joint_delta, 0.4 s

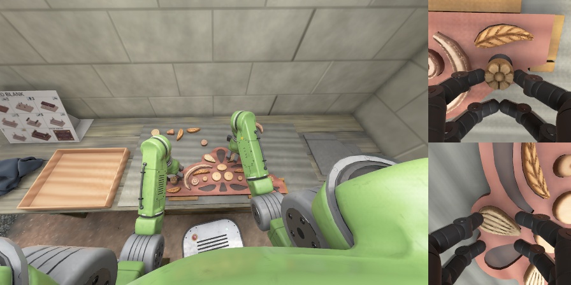R joints 0 -33 79 66 121 147 -19, 432 -197 84, 0 0 -100, -76 64 0, 34, tips 18 -25 147, 18 25 147, -18 25 147, -18 -25 147. L joints -14 -31 62 88 107 163 20, 390 120 76, 1 0 -100, 19 98 0, 28, tips 19 21 146, 18 -23 147, -18 -7 142, -18 7 142. Torso joints 719. Base. Camera 102 -16 734, 55 -12 -83, -21 -98 0

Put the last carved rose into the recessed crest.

R501502500498498499500501t500500500i500500500m500501500r500500500 L498498505493498504499485t500489496i500516495m500500499r500498500 B500500500
